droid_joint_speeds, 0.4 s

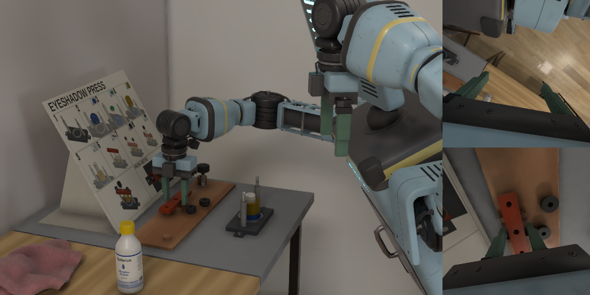R joints 123 48 -91 85 92 -92 -28, 579 -314 34, 0 0 -100, -91 40 0, 42. L joints 19 134 65 110 -30 107 -119, 284 231 370, 0 0 -100, 0 100 0, 110. Torso joints 369. Base. Camera 519 1249 693, -4 -95 -31, -100 4 -1

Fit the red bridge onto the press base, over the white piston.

[0.00, 0.00, 0.00, 0.00, 0.00, 0.00, 0.00, 0.78, 0.00, 0.00, 0.00, 0.00, 0.00, 0.00, 0.00, 0.00, 0.000, 0.000, 0.000, 0.000]
